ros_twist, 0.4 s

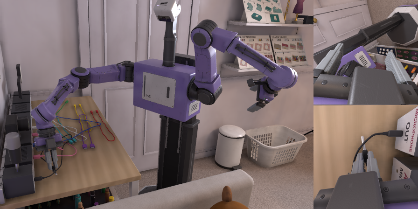R 669 -116 47, 11 30 -95, 95 -32 0, 11. L 34 438 304, -48 -57 -67, 69 24 -69, 94. Base. Camera 1177 722 675, -77 -53 -36, -59 81 5

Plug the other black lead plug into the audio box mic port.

right_twist: {linear: {x: 0.002, y: -0.004, z: 0.019}, angular: {x: -0.01, y: 0.00, z: -0.71}}
right_gripper: {position: 0.000}
left_twist: {linear: {x: 0.000, y: 0.000, z: 0.000}, angular: {x: 0.00, y: 0.00, z: 0.00}}
left_gripper: {position: 0.094}
cmd_vel: {linear: {x: 0.000, y: 0.000}, angular: {z: 0.000}}
